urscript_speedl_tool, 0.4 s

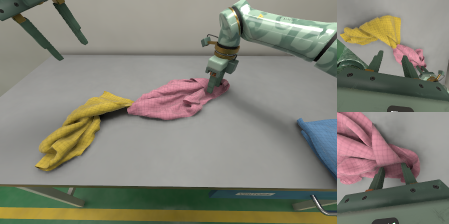R 170 318 415, -3 100 -1, 67 2 74, 44. L -206 119 293, 17 97 14, 64 -22 74, 50. Base. Head 0 48. Camera 486, 0 74 67, 100 0 0

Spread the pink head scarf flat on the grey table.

speedl(in_tool([-0.001, -0.001, 0.012, 0.00, 0.00, 0.00]), a=5) # right
rq_move(153) # right
speedl(in_tool([0.000, 0.000, 0.000, 0.00, 0.00, 0.00]), a=5) # left
rq_move(140) # left
set_base([0.000, 0.000, 0.000])
set_head([0.00, 0.00])
